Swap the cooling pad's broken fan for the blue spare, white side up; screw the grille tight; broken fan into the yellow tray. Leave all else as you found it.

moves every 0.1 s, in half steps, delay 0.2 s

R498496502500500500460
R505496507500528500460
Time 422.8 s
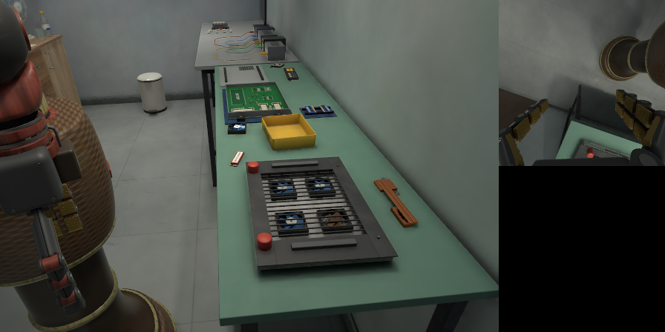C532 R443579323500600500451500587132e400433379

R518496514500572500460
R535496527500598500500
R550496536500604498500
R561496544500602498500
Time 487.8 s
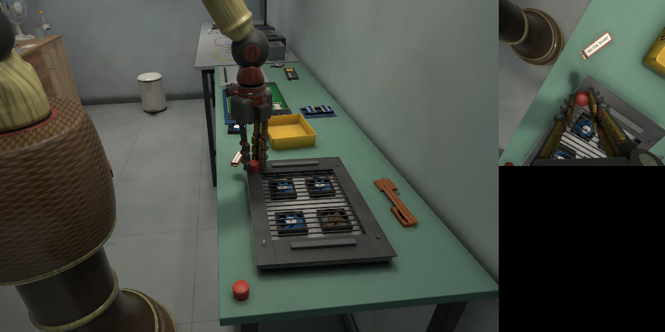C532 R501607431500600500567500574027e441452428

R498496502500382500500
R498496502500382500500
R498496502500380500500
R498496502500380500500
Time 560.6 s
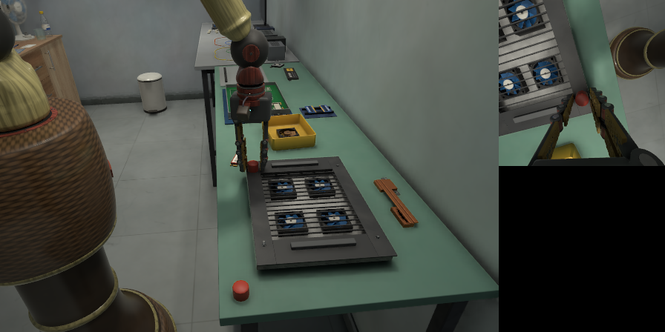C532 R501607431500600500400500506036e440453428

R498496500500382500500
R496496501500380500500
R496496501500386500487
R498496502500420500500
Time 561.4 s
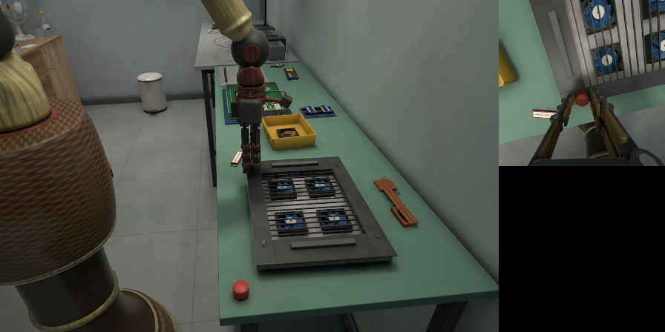C532 R501607431500600500489500401036e440453427

hold
hold
hold
R498498502500550500500
R498498502500600500500
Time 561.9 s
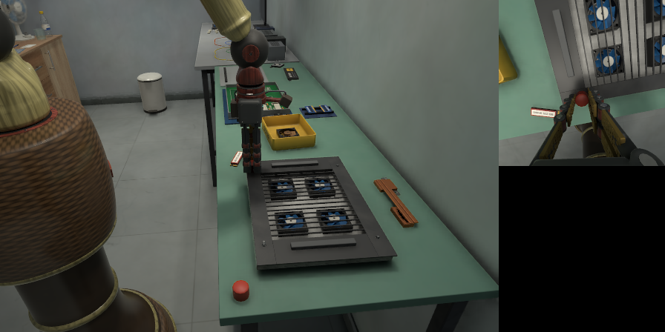C532 R501607431500600500491500400027e440453427

R498498502500618500500
R498498502500618500500
R498498502500618500500
R498498502500620500500
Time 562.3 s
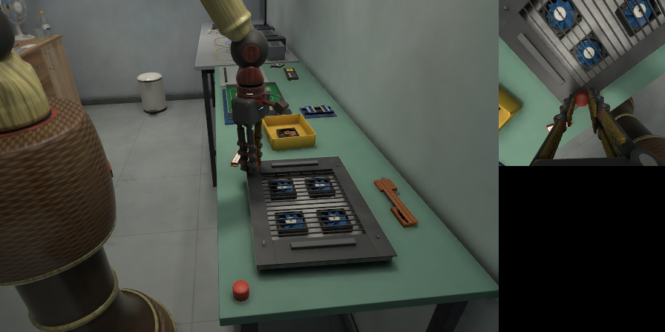C532 R501607431500600500437500423027e440453428

R498498502500620498500
R498498502500620498500
R498498502502618498500
R498498502502618498500
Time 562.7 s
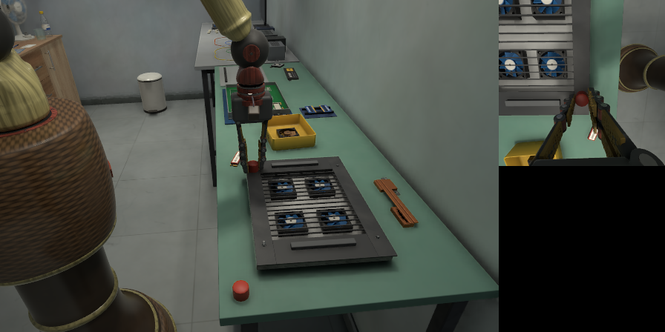C532 R501607431500600500400500501027e440453428

R498498502500620498500
R498498502500620500500
R498498502500620500500
R498498502500620498500
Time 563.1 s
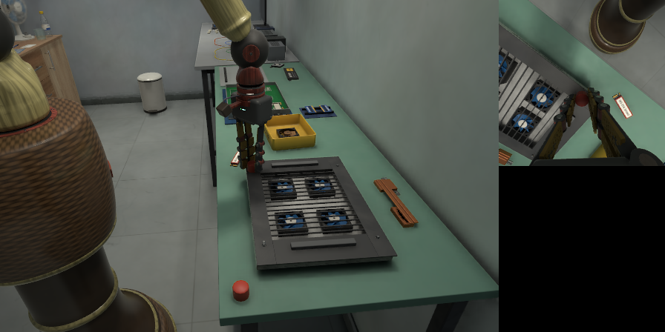C532 R501607431500600500439500579027e440453428

R498498502500618498500
R498498502500618500500
R498498502500620500500
R498498500500620498500
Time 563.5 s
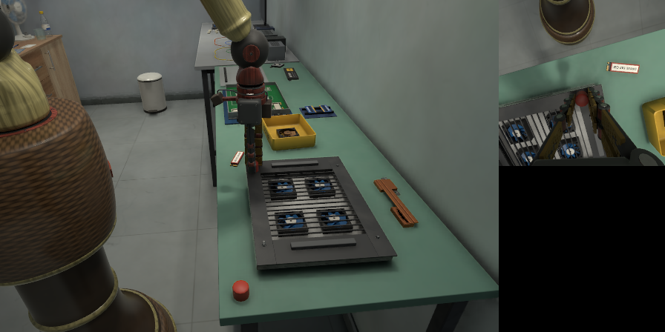C532 R501607431500600500524500597027e440453428

R498498500500618498500
R498498500500618500500
R498498500500620500500
R498498500500620498500
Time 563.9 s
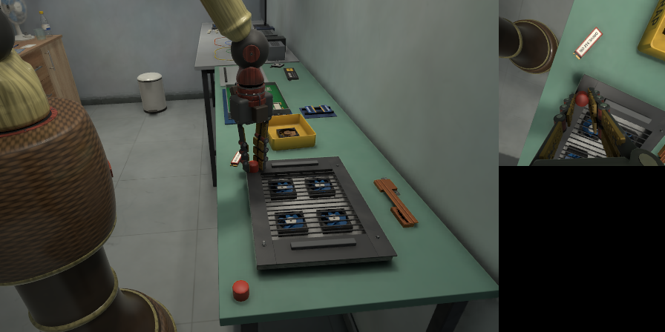C532 R501607431500600500591500542027e440453428

R498498500500620500500
R498498500500620500500
R498498500500618500500
R498498500500612500510
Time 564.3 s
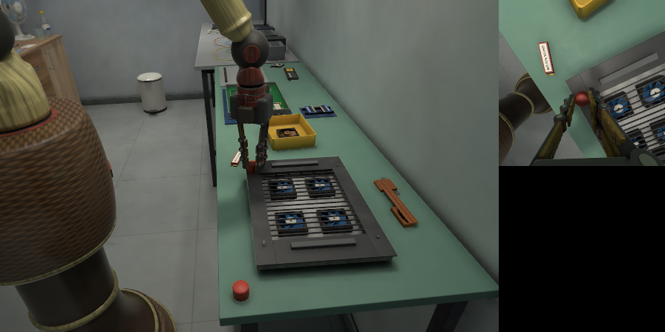C532 R501607431499600500589501454027e440453427

R498498502500584500509
R498498502500548500500
hold
R496496500500494500500
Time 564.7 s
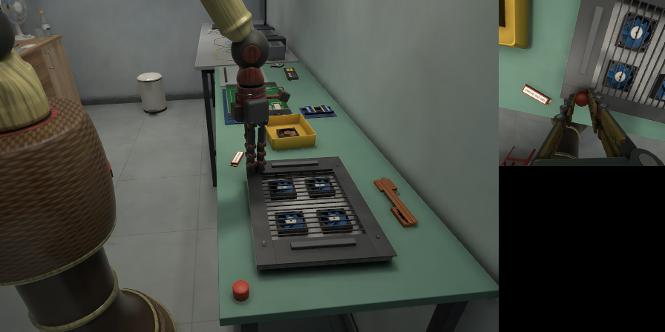C532 R501607431500600500530501405027e440453427

R496494500500448500500
R496496500500404500500
R498496502500384500500
R498496502500382500500
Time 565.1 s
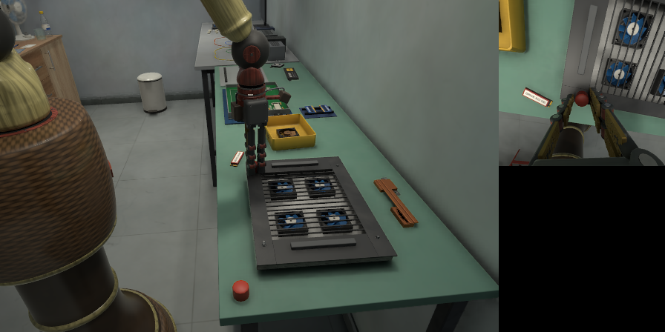C532 R501607431499600500538501408036e440453427

R498496500500382498500
R496498500500380500500
R496496500500380500500
R498496502500382500500
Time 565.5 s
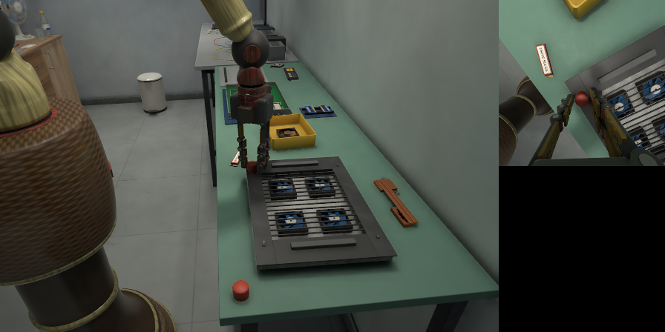C532 R501607431500600500596500471036e440453427

R498496502500382500500
R498498502500380500500
R498496500500380500500
R498496500500382500500
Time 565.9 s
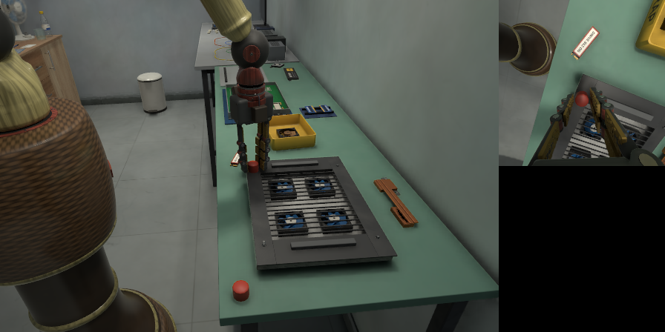C532 R501607431500600500582500557036e440453428

R498496500500382500500
R496498500500380500500
R498496502500380500500
R498496502500382498500
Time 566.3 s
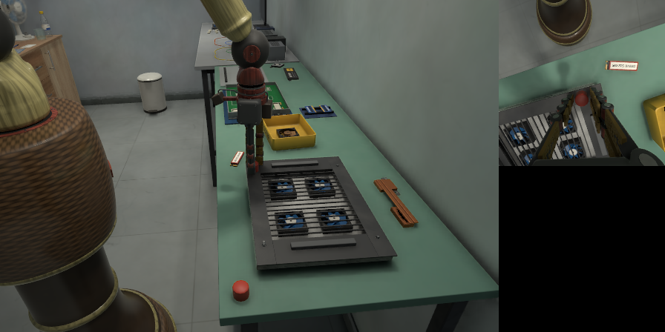C532 R501607431500600500507500600036e440453427

R498496500500382498500
R496498500498380500500
R498496500498380500500
R498496502500382500500
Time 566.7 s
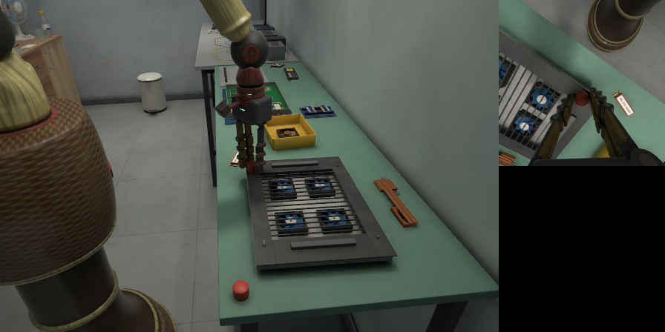C532 R501607431500600500426500567036e440453427

R498496502500382500500
R496498501500380500500
R496496500500380500500
R498496500500382500500
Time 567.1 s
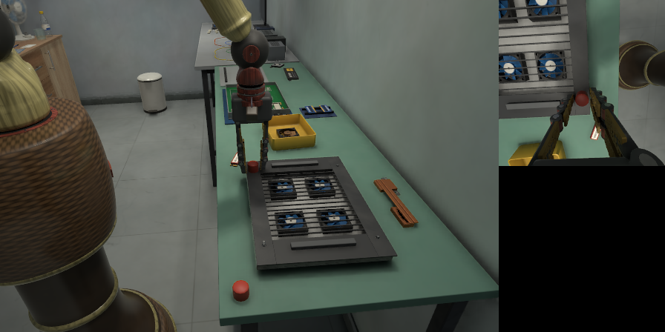C532 R501607431500600500401500484036e440453427

R498496502500382500500
R498498502500386500487
R498496500500418498500
R496496500500456498500
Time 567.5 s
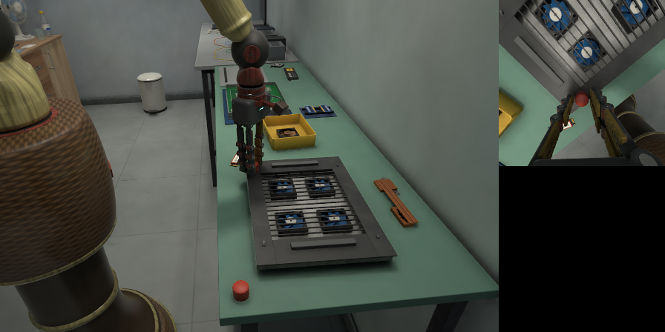C532 R501607431500600500451500413036e440453427

R496496500500482500500
hold
hold
hold
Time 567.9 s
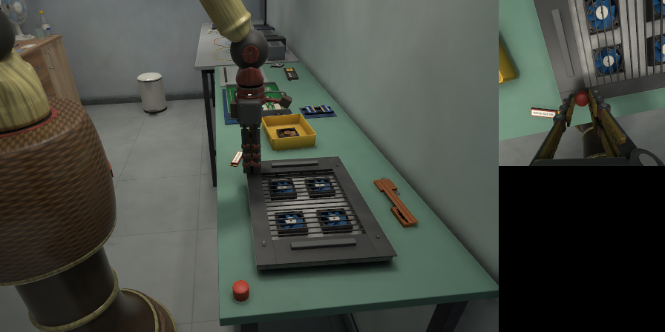C532 R501607431500600500491500400028e440453427

hold
R498496500500550500500
R498498500500600500500
R498498500500618500500
R498498500500618500500
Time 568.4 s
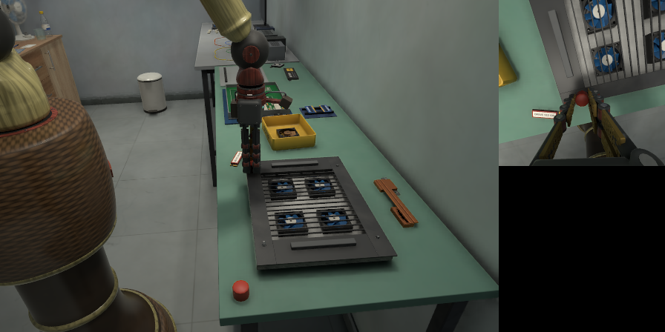C532 R501607431500600501476501403027e440453427

R498498500500618500500
R498498502500620500500
R498498502500620500500
R498498502500620500500
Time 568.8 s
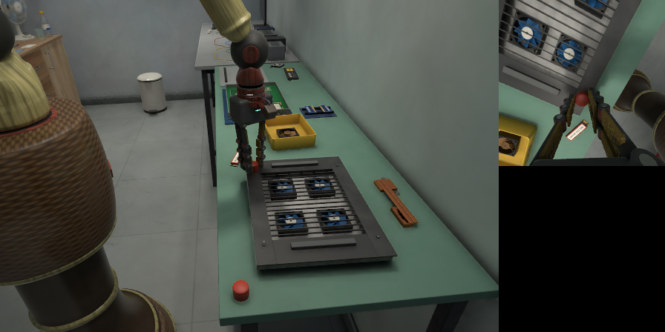C532 R501607431500600500410500457027e440453427

R498498502500620500500
R498498502500618500500
R498498502500618500500
R498498502500620500500
